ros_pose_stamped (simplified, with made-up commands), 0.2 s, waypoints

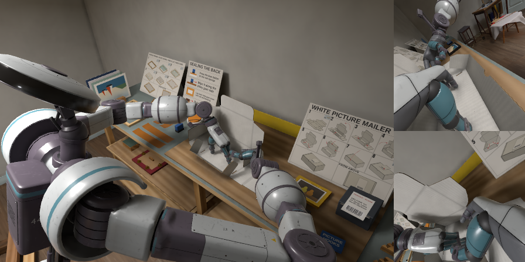R 733 -46 107, -7 97 -24, 90 -4 -43, 42, tips 21 15 149, 22 100 150, 9 55 93. L 723 59 30, 3 0 -100, 2 100 0, 68, tips 21 2 153, 21 -118 155, 9 -54 93. Base. Camera -41 -705 938, 52 64 -57, 73 -68 -9
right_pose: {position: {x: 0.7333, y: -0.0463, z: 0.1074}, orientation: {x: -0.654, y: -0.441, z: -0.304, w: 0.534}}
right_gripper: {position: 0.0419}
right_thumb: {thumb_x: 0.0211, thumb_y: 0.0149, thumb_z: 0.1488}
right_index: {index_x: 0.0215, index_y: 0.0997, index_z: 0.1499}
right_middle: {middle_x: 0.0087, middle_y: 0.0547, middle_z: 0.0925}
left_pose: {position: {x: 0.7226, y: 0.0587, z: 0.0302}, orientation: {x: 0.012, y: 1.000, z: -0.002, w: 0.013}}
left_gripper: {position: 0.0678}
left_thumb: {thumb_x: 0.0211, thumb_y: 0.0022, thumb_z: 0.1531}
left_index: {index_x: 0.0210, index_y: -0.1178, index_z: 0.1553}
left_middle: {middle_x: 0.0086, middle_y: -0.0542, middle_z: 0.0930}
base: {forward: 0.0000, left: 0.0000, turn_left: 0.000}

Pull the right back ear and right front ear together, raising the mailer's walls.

right_pose: {position: {x: 0.7357, y: -0.0453, z: 0.0923}, orientation: {x: -0.657, y: -0.438, z: -0.296, w: 0.538}}
right_gripper: {position: 0.0433}
right_thumb: {thumb_x: 0.0220, thumb_y: 0.0148, thumb_z: 0.1488}
right_index: {index_x: 0.0198, index_y: 0.1020, index_z: 0.1497}
right_middle: {middle_x: 0.0087, middle_y: 0.0547, middle_z: 0.0924}
left_pose: {position: {x: 0.7195, y: 0.0605, z: 0.0005}, orientation: {x: 0.006, y: 0.999, z: -0.032, w: 0.004}}
left_gripper: {position: 0.0527}
left_thumb: {thumb_x: 0.0341, thumb_y: -0.0109, thumb_z: 0.1551}
left_index: {index_x: 0.0218, index_y: -0.1120, index_z: 0.1564}
left_middle: {middle_x: 0.0086, middle_y: -0.0543, middle_z: 0.0933}
base: {forward: 0.0001, left: 0.0000, turn_left: 0.000}
